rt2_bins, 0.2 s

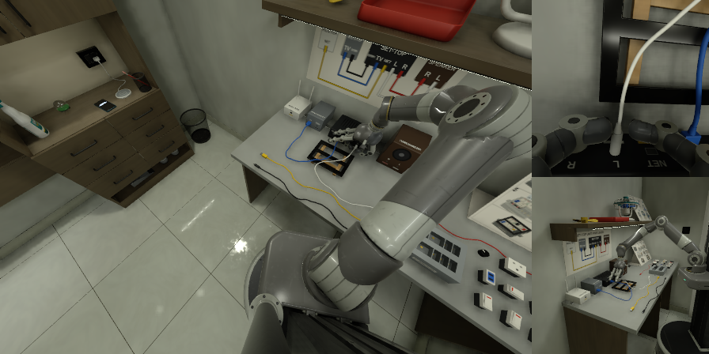R 662 -168 34, 10 9 -99, 41 90 12, 16, tips 0 -21 158, 30 122 159, 0 18 160, -30 123 159. Base. Camera 7 168 741, 51 9 -86, 18 -98 0

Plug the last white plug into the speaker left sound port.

0 125 129 135 128 128 124 228 128 128 128 128 128 128 128 128 128 128 129 127 128 128 128
